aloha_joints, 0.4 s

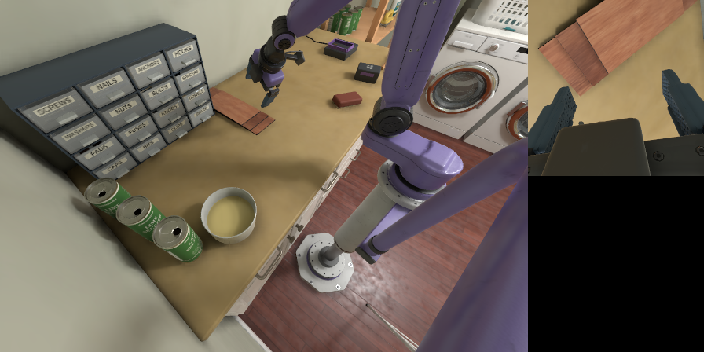R joints -4 -23 8 124 -39 27 -25, 499 122 146, 51 -6 -86, 85 -11 51, 94. Camera 35 493 501, 44 -38 -82, -65 -76 0
[-0.066, -0.396, 0.136, 2.161, -0.673, 0.472, -0.434, 1.00]

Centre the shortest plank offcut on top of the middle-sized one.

done
